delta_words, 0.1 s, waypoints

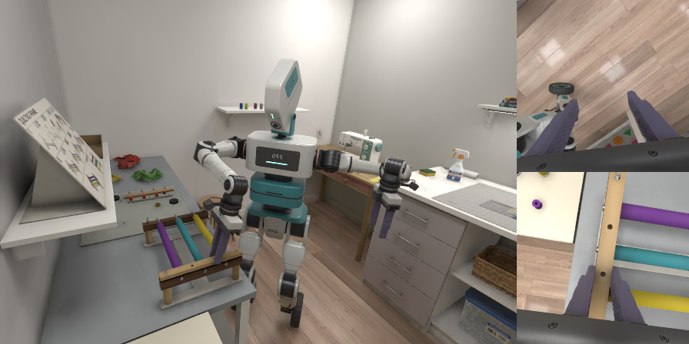R -103 579 713, -22 97 -13, -51 0 86, 25. L 507 535 881, 0 100 0, 0 0 -100, 80. Base. Camera 709, 2 35 94, 100 -7 0

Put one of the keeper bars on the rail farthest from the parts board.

R down 2 tipleft 1 close 10 L away 1 B499500500
